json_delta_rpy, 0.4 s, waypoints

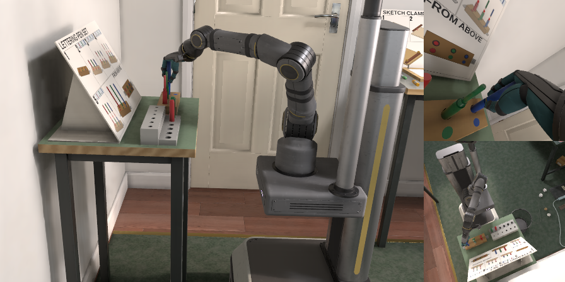R 488 -140 85, 17 -17 -97, 67 -70 24, 7, tips 12 30 104, 18 50 105, 3 49 105. Base. Camera 371 1404 472, -2 -93 -37, -100 1 4

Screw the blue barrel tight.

{"arm": {"position": {"x": 2.0, "y": -2.0, "z": 6.0}, "rotation": {"roll": -0.1, "pitch": 0.1, "yaw": 11.7}, "grip": 0.00, "thumb": {"thumb_x": 2.2, "thumb_y": 12.0, "thumb_z": -4.1}, "index": {"index_x": -1.2, "index_y": -8.4, "index_z": -2.6}, "middle": {"middle_x": 0.4, "middle_y": -4.6, "middle_z": -2.0}}, "base": {"forward": 0.3, "left": -0.4, "turn_left": 0.0}}
